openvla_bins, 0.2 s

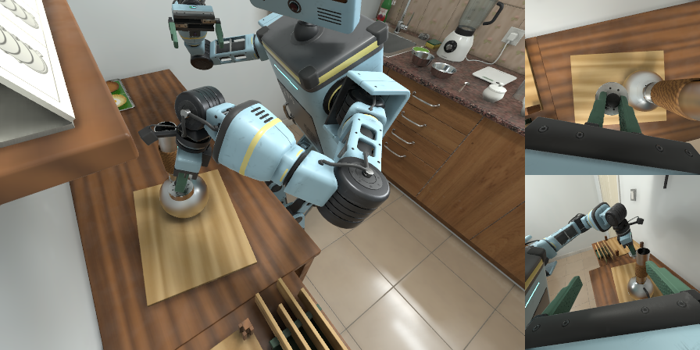R -173 -361 681, 25 90 -35, -95 14 -29, 110. L -194 18 593, -39 68 62, -14 -71 69, 22. Base. Camera 713, 5 -66 -75

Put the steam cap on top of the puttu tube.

128 128 128 128 128 128 255 130 99 107 125 127 126 24 128 128 128
